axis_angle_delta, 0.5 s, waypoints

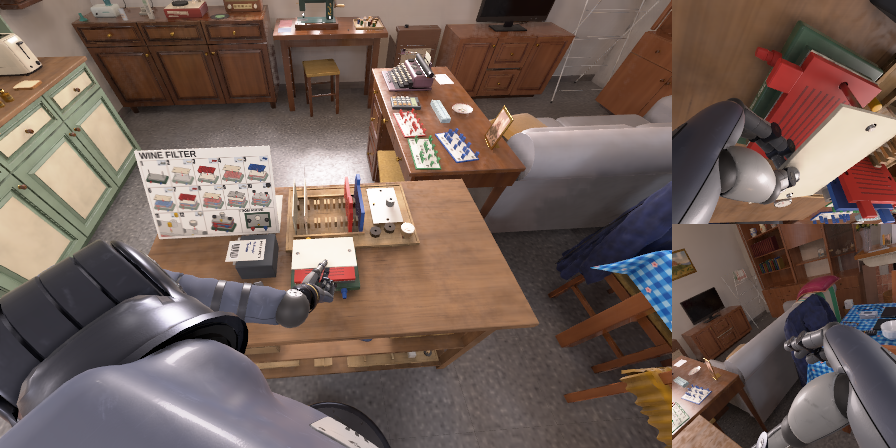R 407 -452 566, 61 63 -48, 78 -59 22, 96, tips 15 -12 123, 21 106 124, 4 106 125, -13 107 122, -28 104 102. L 413 291 123, 96 24 -12, 10 10 99, 0, tips 15 -39 124, 24 -53 126, 7 -54 125, -10 -42 56, -22 -42 51. Base. Head 35 51. Camera 113 43 783, 52 36 -77, 57 -82 0

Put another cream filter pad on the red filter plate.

right position: 0.0 0.0 0.0
left position: 0.0 0.0 -2.2; rotation: -0.58 0.81 -0.01 3.2; thumb: 0.2 -1.4 -0.5; index: -0.1 0.7 -0.3; middle: -0.1 0.6 -0.3; ring: 0.0 0.0 0.0; little: 0.1 0.1 0.0
base: 0.0 0.0 0.0
